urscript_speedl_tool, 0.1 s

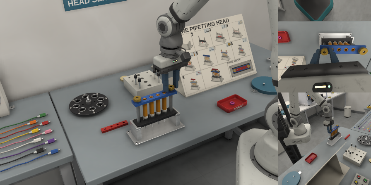R 81 490 828, 0 100 0, -86 0 -52, 32. Base. Camera 665, -3 52 85, 100 6 0

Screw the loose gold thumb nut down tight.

speedl(in_tool([-0.002, -0.004, -0.006, 0.00, 0.00, 0.00]), a=5)
rq_move(210)
set_base([0.000, 0.000, 0.00])
